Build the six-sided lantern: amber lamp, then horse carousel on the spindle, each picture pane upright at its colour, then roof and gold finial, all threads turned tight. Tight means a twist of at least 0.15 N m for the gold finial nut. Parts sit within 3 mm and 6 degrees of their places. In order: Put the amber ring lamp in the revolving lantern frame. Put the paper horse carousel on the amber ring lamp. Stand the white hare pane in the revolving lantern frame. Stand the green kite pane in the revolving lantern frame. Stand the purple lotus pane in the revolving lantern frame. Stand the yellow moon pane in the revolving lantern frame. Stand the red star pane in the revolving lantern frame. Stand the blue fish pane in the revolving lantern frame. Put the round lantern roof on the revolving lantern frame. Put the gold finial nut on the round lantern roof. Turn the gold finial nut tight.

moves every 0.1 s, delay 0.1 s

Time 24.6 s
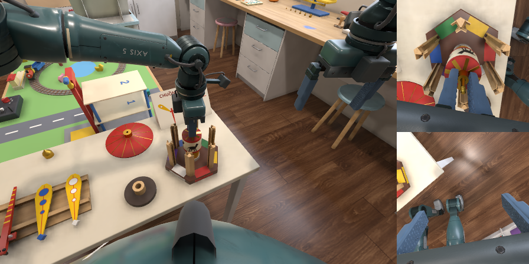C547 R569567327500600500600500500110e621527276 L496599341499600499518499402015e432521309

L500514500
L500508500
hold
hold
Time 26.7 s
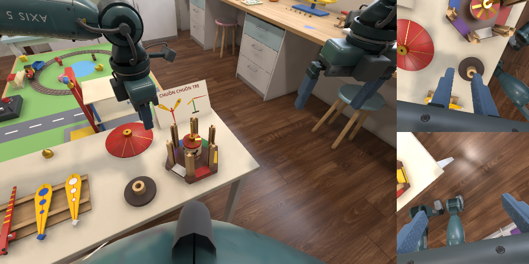C547 R569566327500600500600500500110e621527276 L466580331500600500552500415026e406510296

L436503478500479501500e450505457
L436505478499479500500e452512453
L436507478499479500500
L436509478500479501500e459530448
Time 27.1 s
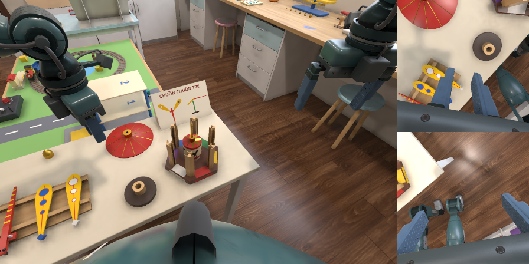C547 R569567327500600500600500500110e621527276 L440581322500600499576499435026e384512279

L436511477500478501500e464538446
L437512478500479501500
L436513478499478501500
L436513478499479501500
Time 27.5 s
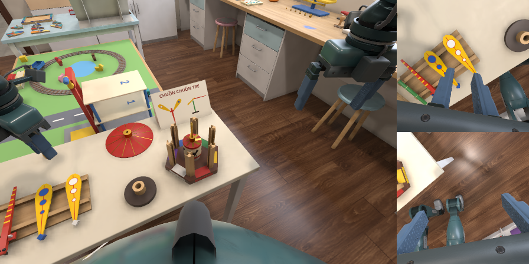C547 R569566327500600500600500500110e621527276 L414586313501600500592499460026e369527256

L435513477500478501500
L435513478500478501500
L436513478499479501500
L437513478499479501500
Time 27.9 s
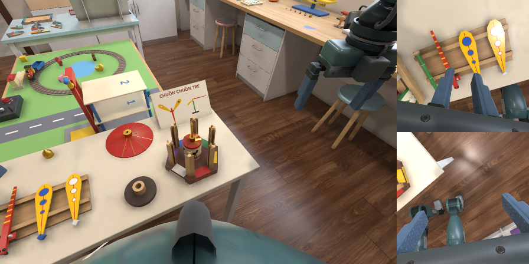C547 R569566327500600500600500500110e621527276 L384591303501600500600499495026e365545230

L436513477500479502500
L436513477500479502500e506517475
L438512478499479501500e505513483
L443511481499481501500e503506490
